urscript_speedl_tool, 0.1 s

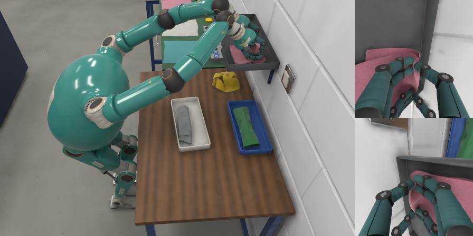R 340 688 994, 71 70 8, -70 72 -5, 0, tips 0 -7 144, 12 7 146, -12 6 146. L 335 689 1093, 71 70 -1, 70 -71 4, 0, tips 0 8 144, 12 -8 145, -12 -7 145. Base. Camera 1045, -1 74 68, 100 1 0

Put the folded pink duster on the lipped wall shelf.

speedl(in_tool([0.006, -0.011, 0.012, 0.00, 0.00, 0.00]), a=5) # right
rq_move(255) # right
set_thumb([0.000, 0.000, 0.000]) # right
set_index([0.000, 0.000, 0.000]) # right
set_middle([0.000, 0.000, 0.000]) # right
speedl(in_tool([0.002, 0.005, 0.008, 0.00, 0.00, 0.00]), a=5) # left
rq_move(255) # left
set_thumb([0.000, 0.000, 0.000]) # left
set_index([0.000, 0.000, 0.000]) # left
set_middle([0.000, 0.000, 0.000]) # left
set_base([0.000, 0.000, 0.00])
